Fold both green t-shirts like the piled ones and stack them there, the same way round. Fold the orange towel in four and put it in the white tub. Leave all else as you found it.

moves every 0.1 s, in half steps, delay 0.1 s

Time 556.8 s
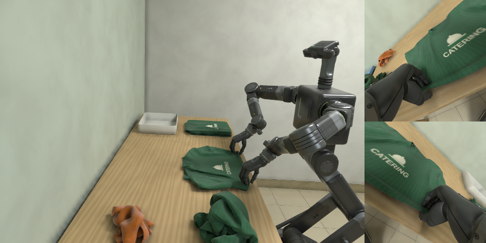C516 R593660636497600500400497500019t514529625i520562625m504564625r488563621l472564609e625578708 L588660551497600500600503499021t516472625i521436625m504437625r487437622l472435610e615579479

R499472497500492500500t501494500i500507500m500507500r500508500l500508500 L506474502500512500500t499505500i500493500m500493500r500492500l500493500
R492448497500484500500t500498500i500502500m500502500r500502500l500502500 L504448501500522500500t500501500i500499500m500498500r500498500l500498500
R490436499500478500500t500493500i500507500m500507500r500507500l500507500 L506436502500528500500t500506500i500494500m500494500r501494500l500493500e533462467
R490438499500478500500t500492500i500508500m500508500r500508500l500509500 L506438502500528500500t500508500i500492500m500492500r501492500l500492500e538470465
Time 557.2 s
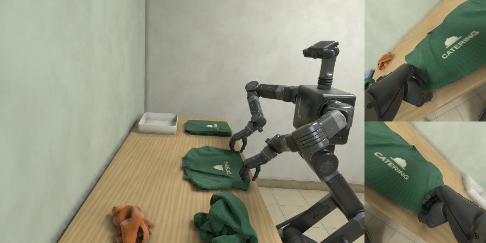C516 R592655636497600500400497494028t515525624i521568625m504569625r488569622l472571609e627575709 L589655551497600501600503491029t515475625i521431625m504431625r487430622l472429610e617575476

R494460498t500492500i500508500l500508500 L504460501500516500500
R498484499500496500500 L502484501500506500500
hold
hold
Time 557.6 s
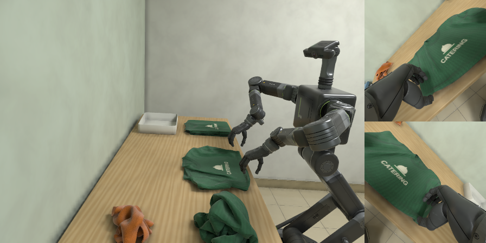C516 R591647636497600500401497484044t515518624i521576625m504576625r488577622l472579609e630568712 L590647551497600501597503478044t515482625i521423625m504423625r488423622l472421610e622571471

hold
hold
hold
R501500503
hold
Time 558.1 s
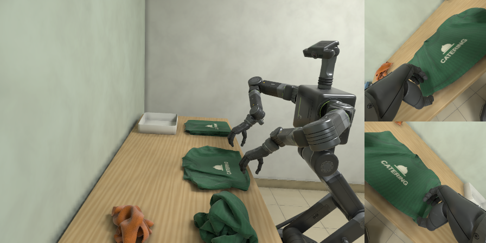C516 R591647636497600500401497484045t515517624i521577625m504576625r488577622l472579609e630568712 L590647551497600501597503478045t515483625i521423625m504423625r488422622l472421610e622571471

hold
R500498500
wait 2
R483494488500488500500t500498500i500501500m500502500r500502500l500502500 L506496513500512500500t500502500i500499500m500499500r500499500l500498500
R466492477500476500500i500502500 L510492527500526500500i500498500m500498500
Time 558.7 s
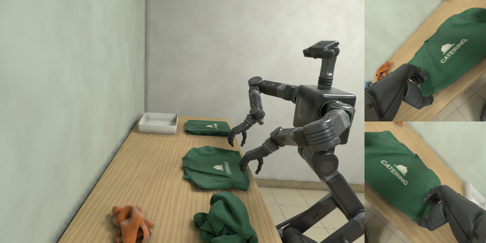C516 R591647636498600500401498483045t515517624i521577625m504576625r488577622l472579609e630568712 L590647551497600501597503477045t515483625i521423625m504423625r488422622l472421610e622571471

R457490472500470500500t500497500i500503500m500503500r500503500l500503500 L512490534500532500500t500503500m500497500r500498500l500497500
R459492473500470500500 L512490532500532500500i500498500m500498500
R459490473500470500500t500497500i500503500m500503500r500503500l500503500 L512490532500532500500t500503500i500497500m500498500r500497500l500498500
R458490475500470500500 L514490532500532500500m500498500e488482511
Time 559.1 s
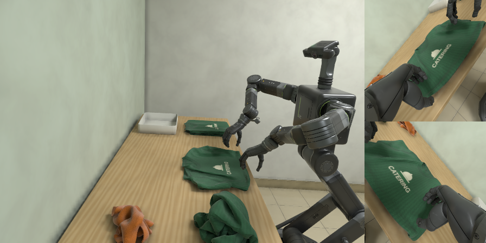C516 R582646630498600499407498463050t515514624i521579625m504579625r488580622l472582609e627565709 L592645558498600501590503456050t515486625i521421625m504420625r488420622l472418610e620569472

R458490475499470502500t500497500i500503500m500503500r500503500l500503500 L514490532502532501500t500503500i500497500m500497500r500497500l500497499e488478511
R459490473499470502500e476484479 L514490532502532501500e489484513
R459490473500470500500t500497500i500503500m500503500r500503500l501502500e476482472 L512490532500532500500t500503500i500497500m500497500r500497500l500497500e487484512
R459488473498470499500l501502500e475482470 L512490534500532500500e483482519
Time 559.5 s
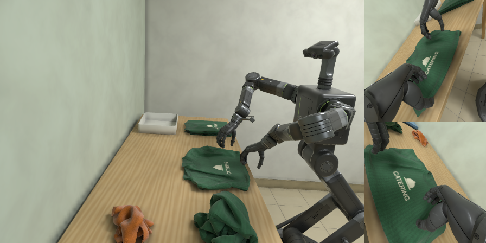C516 R572644624498600499418498443056t515511624i521582625m504582625r487583622l472585609e622560704 L595644565498600502577503436056t515489625i521418625m504418625r488417622l472415609e618566475

R459490473498470499500t500497500i500503500m500503500r500503500l500502500e476484471 L512492532501532498500t500503500i500497500m500497500r500497500l501498500e483476517
R461492473500468500500e474486465 L514490532501532498500
R462496470501466503500r500501500l500501500e470496460 L518496534500532500500i500499500
R464500464499466502500e470512466 L521502537500534500500l500499500
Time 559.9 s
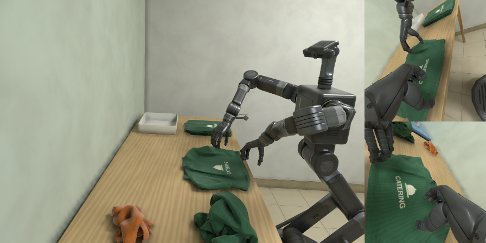C516 R564643619499600498433498426062t515509625i521585625m504585625r487586622l472588609e616557697 L598642572499600502560502420062t515491625i521415625m504415625r488414622l473413609e614561479

R467504461500464500500 L520506539500536500500
R466506463500464500500 L520506539500536500500
R467506461499462502500 L522504540502536501500
R469506462499462502500 L523504538502534501500
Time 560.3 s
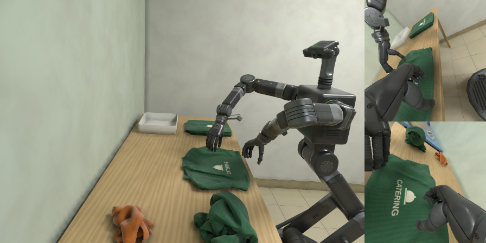C516 R556643611499600498451498413062t515508625i521586625m504586625r487586622l472588609e610563690 L601643579499600502540502408062t515492625i521415625m504415625r488414622l473412609e608557487

R469504462499462502500 L521504537500534500500
R466504463500464500500 L521506537500536500500
R466506463500464500500 L520506539500536500500
R470506464499466502500 L520506534500532500500
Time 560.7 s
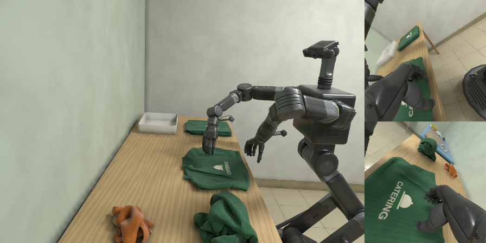C516 R548645602500600498479498402062t515508625i521586625m504586625r487586622l472588609e605575681 L606645588500600503512503401062t515492625i521415625m504415625r488414622l473412609e602552499

R483502477499478502500 L514502522500520500500
L506498508500508500500
hold
hold
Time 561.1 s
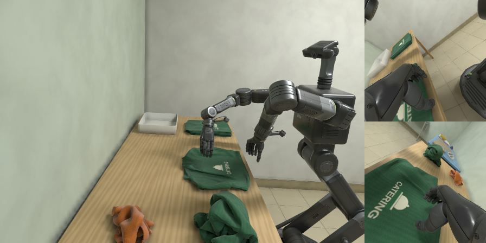C516 R545646598500600497492497400062t515508625i521586625m504586625r487586622l472588609e601580672 L608646592500600502499502400062t515492625i521415625m504415625r488414622l473412609e600546509

hold
B502497500
B508487500
B516475499
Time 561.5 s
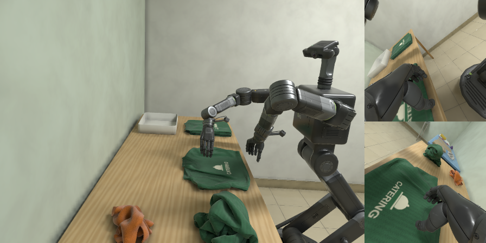C516 R545646599500600498492498400062t515508625i521586625m504586625r487586622l472588609e601580672 L608646592500600503499503400062t515492625i521415625m504415625r488414622l473412609e599546510

B524463499
B528456499
B530452499
R501498498 B528455499
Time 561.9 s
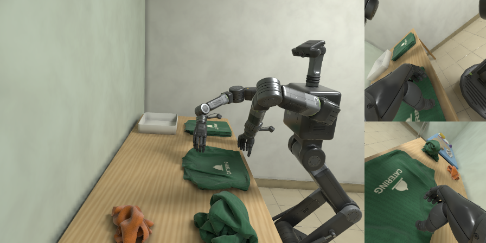C516 R534646617500600497491497400062t515508625i521586625m504586625r487586622l472588609e593580688 L597646611500600502499502400062t515492625i521415625m504415625r488414622l473412609e590546526

B524462499
B518473499
B510485500
hold
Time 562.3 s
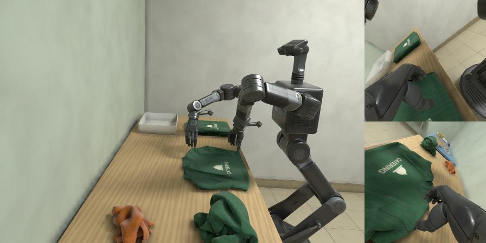C516 R526646633500600497491497400062t515508625i521586625m504586625r487586622l472588609e583580705 L589646626500600502499502400062t515492625i521415625m504415625r488414622l473412609e580546542

L506498494
hold
hold
hold
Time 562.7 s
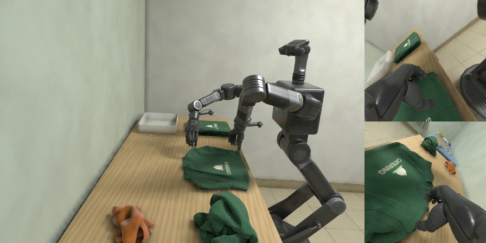C516 R526645632499600498491498400062t515508625i521586625m504586625r487586622l472588609e582580706 L589645625500600503499503400062t515492625i521415625m504415625r488414622l473412609e580546543

hold
hold
hold
hold
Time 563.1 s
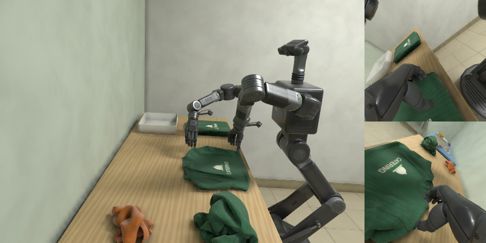C516 R525646633500600497491497400062t515508625i521586625m504586625r487586622l472588609e582580706 L588646626500600502499502400062t515492625i521415625m504415625r488414622l473412609e580546544

hold
R504518501r500501500 L504520501
R504540499t500499500i500501500l500501500 L504540501t500501500i500499500m500499500r500499500l500499500
R506552500 L504552499
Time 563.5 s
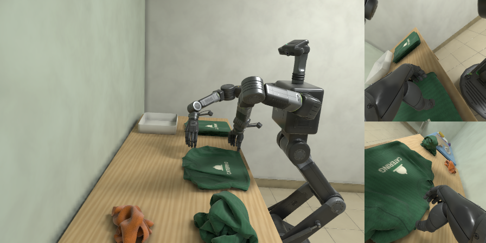C516 R526649633500600497491497400062t515508625i521586625m504586625r487586622l472588609e583581706 L589649626500600502499502400062t515492625i521415625m504414625r488414622l473412609e579548543

R504546499 L506548500
R504536499 L506538500
R504526499 L504528499
R502520501 L503522499
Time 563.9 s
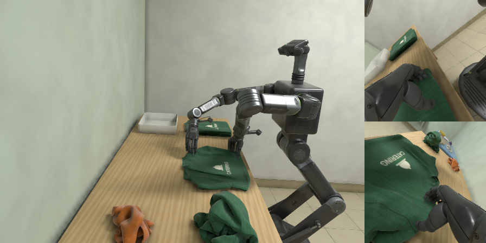C516 R526658633500600497491497400063t515508625i521586625m504586625r487587622l472589609e583587704 L589658626500600502499502400064t515492625i521414625m504414625r488413622l473411609e577561541

R502520501 L502522501
R503520499 L500522500
R502520501e499508491 L502520501
R502512501 L502512501
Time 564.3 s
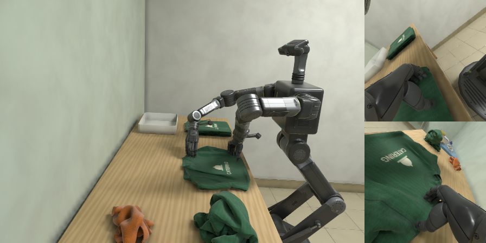C516 R526662633500600497491497400063t515507625i521586625m504586625r487587622l472589609e584590703 L589662626500600502499502400064t515492625i521414625m504414625r488413622l473411609e577566541

R502506501m500501500
Rt500503500i500498500m500499500r500496500l500496500 Li500501500r500504500l500504500
Rt501511500i499494500m500497500r500494500l500493500 Lt501490500i500505500m500503500r500506500l500506500
Rt501519499i499490500m500495500r500494500 Lt501480499i500510500m500505500
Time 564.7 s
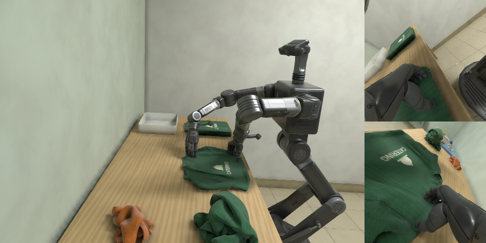C516 R526663633500600498491498400063t515507624i521586625m504585625r487585622l473586610e583590702 L589663627500600503499503400064t515493624i521414625m504414625r488415622l473413609e577567541

Rt501521498i499489499m500494499r500496500l500496500 Lt502474497i500513499m500507499l500503500
Rt501524496i500488499m501492499r500495500l500496500 Lt502469494i500517498m500510499r500504500l500504500
Rt501513498m500492499r500492500l500493500 Lt502480495i500513498m500511499r500508500l500508500
Rt500505499i500496500r500494500l500495500 Lt501492498i500508499m500507500l500506500
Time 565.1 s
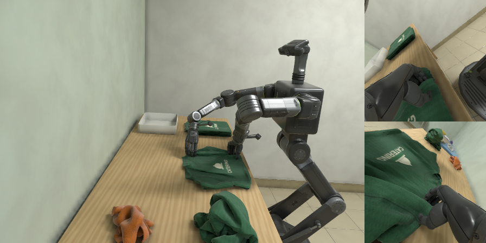C516 R526663633500600498491498400031t516529622i520573624m504578624r487578622l472580610e583590702 L589663627500600503499503400026t516466621i521428624m504422624r488421622l473419609e577567541

Rt499494502i500502501m500499501r500499500l500499500 Lt499508502i500498501m500501501r500502500l500501500
Rt499486502i500507501m500503501r500504500l500504500 Lt499520504i500491501m500496501r500496500l500496500
Rt499484503i500508501m500504501r500505500l500505500 Lt499522504i500489502m500495502l500495500
Rt499484502i501507500m500504500r500504500 Lt499520502i500489501m500494501
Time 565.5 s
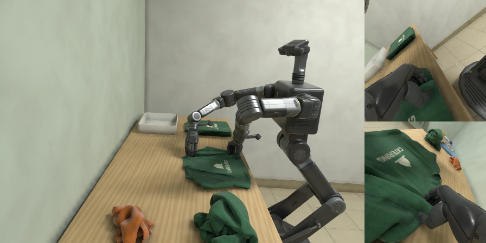C516 R526663632500600497491497400034t516526623i521574625m504577625r487576622l472579610e583590702 L589663627500600503499503400031t516473623i521429624m504425624r488423622l473421609e577568541

Rt499486501i501505500 Lt499516501i500491501m500495501r500498500
Rt499488500i500502500 Lt499513501i500493500
Rt499490500 Lm501498501
Rt500500501r500496500l500496500 Lt500499500i500499500r500504500l500504500
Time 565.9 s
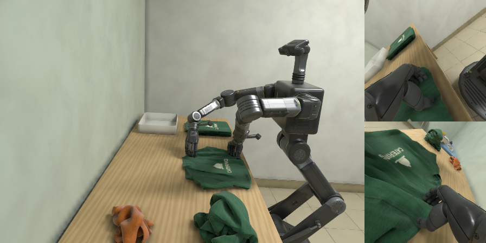C516 R526663632500600497491497400051t515514624i521580625m504580625r487579622l472581610e583590702 L589663627500600503499503400052t515487624i521420625m504420625r488421622l473419609e577567541

Rt501511500i500496500m500498500 Lt501489499i500505500m500502500r500505500l500505500
Rt502522497i500491499m500495499r500496500 Lt502478496i500511499m500505499
Rt502531493i500485498m500493499 Lt503469492i500516497m500508498
Rt503533490i500483497m500490498r500497500l500497500 Lt503468490i500518496m500510498r500503500l500503500
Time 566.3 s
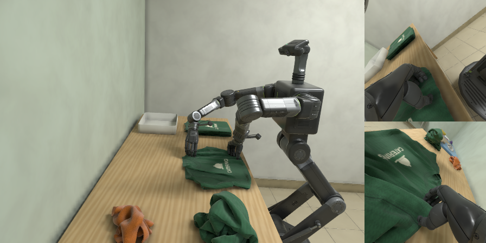C516 R526663633500600498491498400035t516525623i521574625m504577625r487575622l472577609e583590702 L589663627500600503499503400035t516474623i521425625m504423624r488425622l473423609e577567541

Rt501518495i500488498m500492499r500495500l500494500 Lt501483495i500513497m500508499r500506500l500505500
Rt500502500i500494499m500494500r500493500l500492500 L503502497t499499501i500505500m500505500r500507500l500507500
Rt499496503i500497500r500493500l500493500 Lt499507504i500502501m500503501r500507500l500506500
Rt499494503i500498500r500494500l500495500 Lt499508504i500501501r500506500l500506500
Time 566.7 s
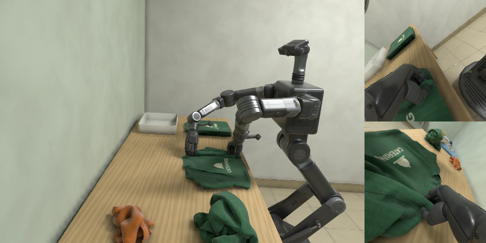C516 R526663632500600497491497400011t517542620i521566624m504569624r487570622l472571610e583591702 L589664626500600503499503400008t517457619i521436623m504431623r488431622l472429609e577568541

Rt499494502i500499500m500498500 Lt499507503i500500501m500501501
Rt499493502i500501500m500500501r500499500l501500500 Lt499508503i500498501m500500501r500501500l500501500
Rt499488503i500504501m500502501r500504500l500504500 Lt499511502i500495501m500498501r500496500l500495500
Rt499485503i500505501m500503501r500506500l500507500 Lt499514502i500492501m500496501r500494499l500493500
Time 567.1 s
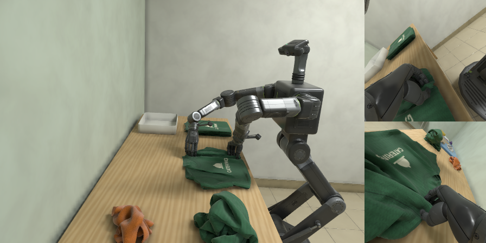C516 R526663632500600497491497400015t516537622i521566624m504568624r487565622l472567610e583591702 L589663627500600503499503400015t516464622i521436624m504432624r488435622l472433609e577568541

Rt499486503i500505501r500506500 Lt500513502i500492501r500494499l500494500
Rt499487501m500503500 Lt500511502i500492501m500496501
Rt499488501 Lt500509501r500498500
Rt499489501 Lt501508501i501495501m500498501l500499500
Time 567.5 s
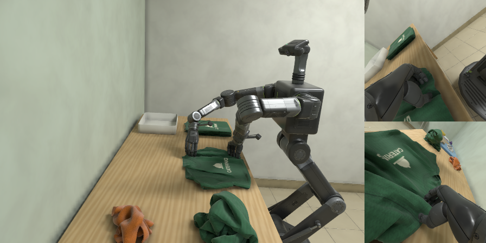C516 R526663632500600497491497400031t515526624i521571625m504571625r487572622l472574610e583590702 L589663626500600503499503400031t515476624i521430625m504429625r488428621l472427609e577568541

Rt500497501i500498500m500498500r500498500l500498500 Lt501502501i501500501m500501501r500502500l500502500
Rt501506500i500496500m500499500r500494500l500494500 Lt501496500i500501500r500505500l500505500
Rt501516497i500492498m500496499 Lt501486498i500506499m500503500
Rt502524494i499488497m500494499 Lt502478494i499510497m500505498r500504500l500504500
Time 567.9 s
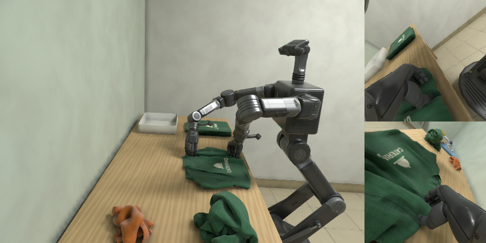C516 R526663632499600498491497400031t515524624i521569626m504571625r487569622l472571610e583590702 L589663626500600503499503400032t515476624i521430625m504429625r488431621l472429609e577567541

Rt502524492i499488496m500493498r500497500l500497500 Lt502477493i500511497m500506498r500503500
Rt502516495m500494499r500497500l500497500 Lt502483494i500510498m500506499r500503500l500503500
Rt501507498i500494499r500496500l500496500 Lt501493498i500505499r500503500
Rt500502500i500496500m500498500 Lt500498500r500503500l500503500
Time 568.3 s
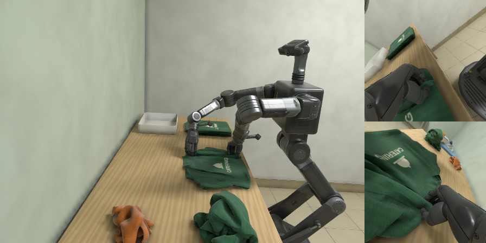C516 R526663632500600497491497400008t516541620i520562623m504565624r487565622l472566610e583591702 L589664626500600503499503400006t516457620i521437624m504434624r488434621l472433609e577568541

Rt500503499i500495499m500498500r500497500l501497500 Lt500497500m500503500r500504500l500503500
Rm500497500r500497500 Li500505499
Rt501506498i500493499l500498500 Lt501493498i500507499m500503500l500502500
Rt502515494i500489497m501494499 Lt502486494i500511497m500505499r500502500l500502500
Rt503521491i500486496m501493498 Lt502482492i499513496m500507498r500503500
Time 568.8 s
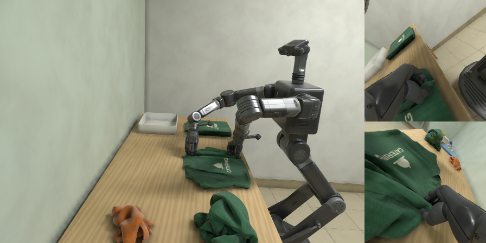C516 R526663632500600497491497400008t516540621i521562624m504564624r487562622l473563610e583591702 L589663627500600503499503400006t516458621i521438624m504436624r488438622l472436609e577568541

Rt503526487i499483493m501491497r500498500l500498500 Lt503477488i499516494m500508497l501502500
Rt503526486i499482493m500491497r500497499 Lt503476487i499517494m500508497r500503500
Rt503527486i499481493m500491497r500496499l500498500 Lt504475486i499518493r500503500l500502500
Rm500491497l500498500 Li499519493m501508497
Rt504527485i499480492m500490496 Lt504475486
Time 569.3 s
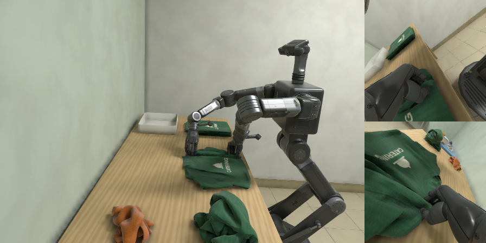C516 R526663632500600497491497400005t516542621i521561625m504561624r487560622l472560610e583591702 L589663626500600503499503400002t516456621i520438624m503439624r488441622l472439609e577568541

Rt504528485i499479492r500496500l500498500 Li500520493m501508497r500502499l500501500
Lt504474486m500509497
Ll500501500
Rt504529484m501490496l501499500 Lt504473485i499520492r500502500l500501500
Rr501497499 Li499521492m501509497r500503500l500502500
Ri500479491
Rm501490496 Lm501509496
Rt504530484 Lt503472485m500510496
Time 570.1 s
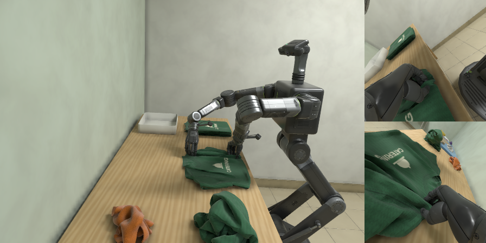C516 R526663632500600497491497400004t516541622i521560625m504560624r487558623l473557610e583591702 L589663627500600503499503400002t517456621i522439625m504440625r487443622l472442609e577568541

hold
Rl500499500
Rm500489496r500496499 Lt503471484i497522491r500502500l500501500
R504494501 L503494497
R504482499 L503482497
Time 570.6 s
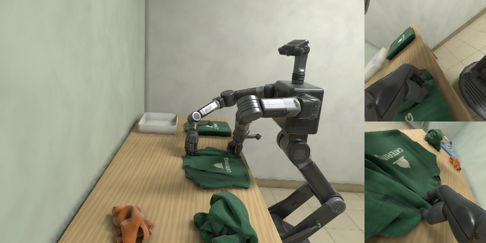C516 R526663632500600497491497400004t518541622i524560625m504560625r487558623l473556610e583591702 L589663626500600503499503400001t515456622i519438625m503441625r487444622l472443609e577568541

R503472499t502531483i496479491 L501474498r500502499
R501468496 L501468498
R501466496 L503466499
R502466494m501489495l500499500 L503466497
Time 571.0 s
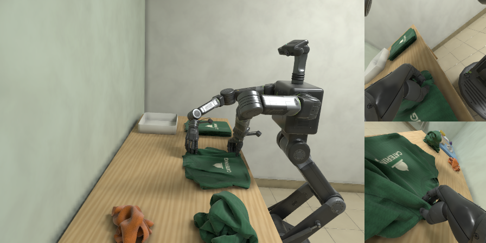C516 R526658632500600497491497400004t518541622i526559625m504560625r487557623l473556610e583588704 L589658626500600503499503400000t515455621i516438625m503441625r487445622l472443609e577562541

R500456494t502532483 L503458497
R501442492e493464502 L501444496
R501432490e493458502 L501434496
R501432490r500496499e496462501 L501432496
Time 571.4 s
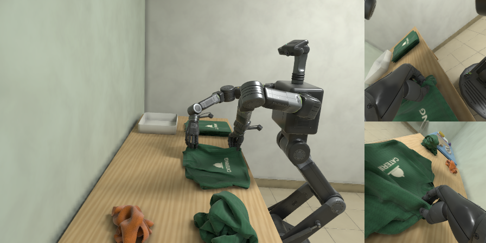C516 R526648630500600497491497400004t518541623i526559625m505560625r487557623l473555610e582583705 L589648625500600503499503400000t515455621i516438625m503441625r487445622l472444609e579552541

R501432492i493479491e497466501 L503434497
R501432492m500488495e496464499 L501434496
R501434492i496478491r501497499e497466497 L501434496
R501434492i503477491e496464494 L501434496
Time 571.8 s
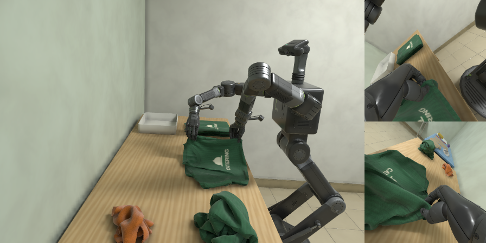C516 R526634628500600497491497400003t515541622i516560625m504559625r487555622l473555610e582575705 L589634624500600503499503400000t515455621i516438625m503441625r487445622l472444609e585533544

R502454494 L503456497
R503480497t502532482l500499500 L503482499
hold
hold
